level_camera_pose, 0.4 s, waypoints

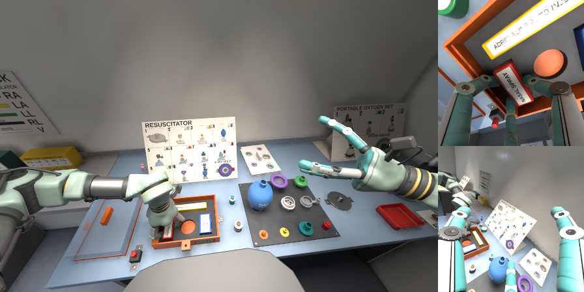R 223 249 281, -80 7 60, 59 25 76, 142, tips 0 -82 147, 71 41 147, -71 41 147. L -191 583 253, -9 100 0, 99 9 9, 43, tips 0 32 147, 25 -15 146, -24 -14 146. Base. Camera 615, 0 63 77, 100 0 0
R556562320420507560559525576142t500500500i500500500m500500500 L452646313491600500599509509043t500500500i500500500m500500500 B500500500

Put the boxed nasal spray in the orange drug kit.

R556562320420507560559525577142 L452645313491600501599509509046t500502500i502499500m498499500 B500499501
